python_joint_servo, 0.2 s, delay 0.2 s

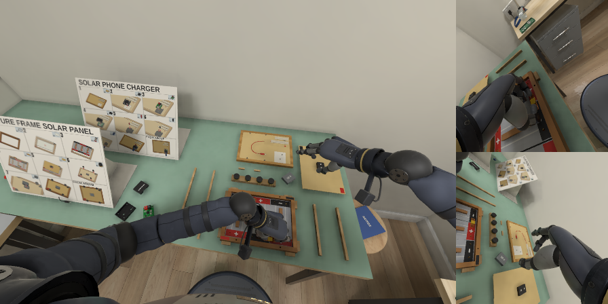R joints 19 66 -32 121 66 -38 -17, 493 -229 190, 33 8 -94, 57 78 27, 46, tips 24 24 127, 25 107 124, 5 64 117, -10 39 62, -22 38 56. L joints 25 13 -69 101 43 -63 -25, 303 -114 9, 0 -1 -100, 5 100 -1, 10, tips 18 -29 106, 18 -65 107, 7 -43 74, -10 -40 66, -21 -39 59. Torso joints 793. Base. Camera 125 8 678, 62 6 -79, 10 -99 0
right.servo_j([0.329, 1.156, -0.550, 2.105, 1.160, -0.670, -0.289])
right.gripper.move(0.046)
right.move_thumb(0.024, 0.024, 0.127)
right.move_index(0.025, 0.107, 0.124)
right.move_middle(0.005, 0.064, 0.117)
right.move_ring(-0.010, 0.039, 0.062)
right.move_little(-0.022, 0.038, 0.056)
left.servo_j([0.428, 0.224, -1.201, 1.764, 0.745, -1.104, -0.440])
left.gripper.move(0.010)
left.move_thumb(0.018, -0.029, 0.106)
left.move_index(0.018, -0.065, 0.107)
left.move_middle(0.007, -0.043, 0.074)
left.move_ring(-0.010, -0.040, 0.066)
left.move_little(-0.021, -0.039, 0.059)
torso.move(0.793)
base.move(0.000, 0.000, 0.000)

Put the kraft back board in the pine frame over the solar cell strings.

right.gripper.move(0.096)
right.move_thumb(0.015, -0.012, 0.123)
right.move_index(0.023, 0.106, 0.124)
right.move_middle(0.006, 0.105, 0.125)
right.move_ring(-0.010, 0.039, 0.065)
right.move_little(-0.020, 0.039, 0.058)
left.move_thumb(0.018, -0.028, 0.106)
left.move_middle(0.007, -0.044, 0.073)
left.move_ring(-0.010, -0.040, 0.065)
